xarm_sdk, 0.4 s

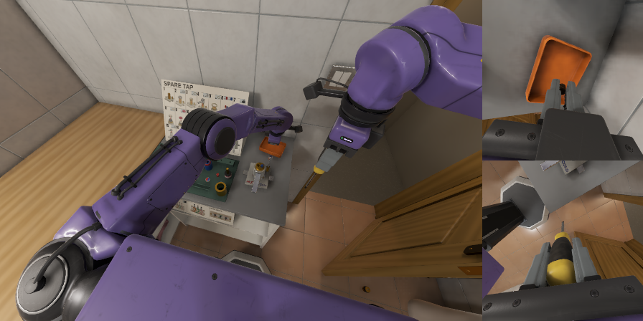R 378 -118 357, 0 0 -100, 94 -33 0, 30. L 677 -5 70, 36 0 -93, 93 -1 36, 11. Base. Head 14 54. Camera 122 17 653, 56 14 -81, 25 -97 0
right.set_servo_cartesian([377.6, -117.9, 357.2, -179.9, 0.2, 70.7])
right.set_gripper_position(271)
left.set_servo_cartesian([676.7, -4.6, 69.8, 158.9, -0.2, 89.5])
left.set_gripper_position(96)
base.move(0.0, 0.0, 0.0)
head.move(14.2, 54.5)

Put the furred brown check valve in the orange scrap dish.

right.set_servo_cartesian([376.7, -117.5, 357.9, -179.9, 0.2, 70.7])
right.set_gripper_position(184)
left.set_servo_cartesian([677.4, -5.3, 65.8, 158.1, -0.1, 89.4])
left.set_gripper_position(72)
base.move(-0.1, 0.0, 0.0)
head.move(14.1, 54.4)
